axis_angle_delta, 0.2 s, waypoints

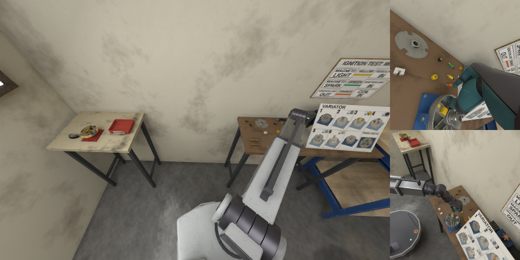R 519 -556 94, -17 -22 -96, 79 -61 0, 9, tips 15 28 122, 15 68 123, 7 36 86, -9 31 78, -18 32 70. Base. Camera 30 158 760, 65 -9 -75, -14 -99 0

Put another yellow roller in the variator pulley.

position: 4.1 0.1 -2.8; rotation: -0.80 0.52 0.29 18.1; gripper: 0.8; thumb: 0.0 0.1 0.0; index: 0.1 -0.1 0.0; middle: 0.0 0.0 0.1; ring: 0.0 0.0 -0.1; little: 0.0 0.0 0.0
base: 0.0 0.1 0.0
